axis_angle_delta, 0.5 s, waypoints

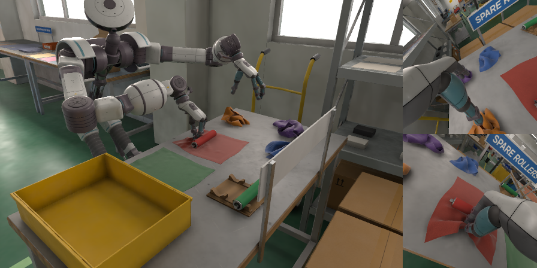R 712 16 872, -1 -1 -100, 100 -3 -1, 0, tips 22 47 154, 31 64 155, 6 57 153. L 823 263 1042, -1 0 -100, -100 -7 1, 119, tips 22 14 152, 30 -130 154, 6 -130 154. Base. Camera 1516 -961 1465, -56 71 -42, 78 62 1

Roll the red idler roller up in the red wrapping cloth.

right position: 0.4 0.0 2.5; rotation: 0.05 1.00 0.00 3.2; thumb: 0.3 3.2 -1.4; index: -0.3 -2.3 -1.1; middle: 0.0 -0.7 -0.4
left position: 0.0 0.0 0.0
base: 0.0 0.0 0.0
